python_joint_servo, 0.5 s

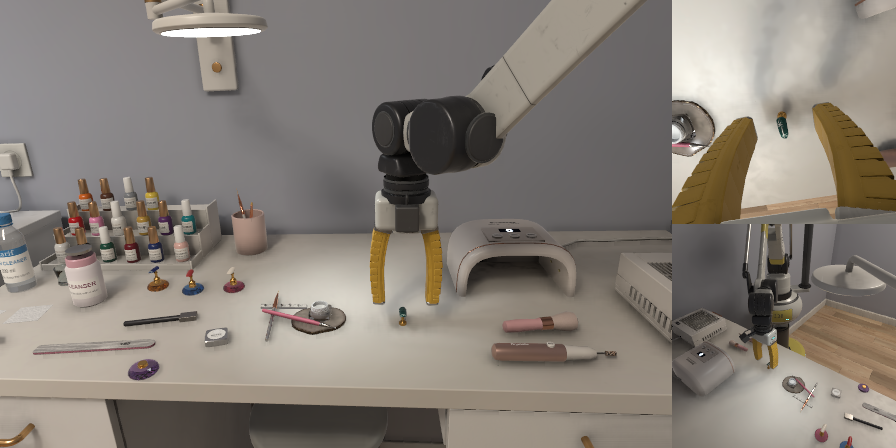R joints 12 43 131 0 90 33, 631 -127 41, 0 0 -100, -71 -70 0, 60. Torso joints 6. Camera 210 339 379, 74 -59 -32, -64 -77 -5
arm.servo_j([0.210, 0.746, 2.289, 0.002, 1.569, 0.584])
arm.gripper.move(0.060)
torso.move(0.006)

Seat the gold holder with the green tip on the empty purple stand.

arm.servo_j([0.202, 0.773, 2.311, -0.005, 1.573, 0.569])
arm.gripper.move(0.022)
